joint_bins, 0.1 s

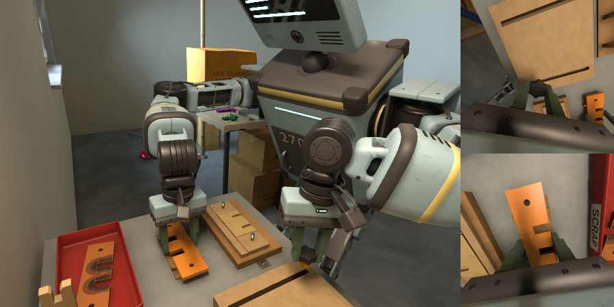R joints 121 11 -100 79 -88 81 -10, 550 -17 28, 1 -1 -100, 98 -21 1, 56. L joints 112 53 -74 122 -90 100 116, 438 231 108, 1 -1 -100, 74 -67 1, 30. Torso joints 355. Base. Camera 800 417 453, -62 -68 -38, -75 66 4

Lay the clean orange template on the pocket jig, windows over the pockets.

129 128 128 128 128 129 128 102 128 128 128 128 128 128 128 48 128 128 128 128
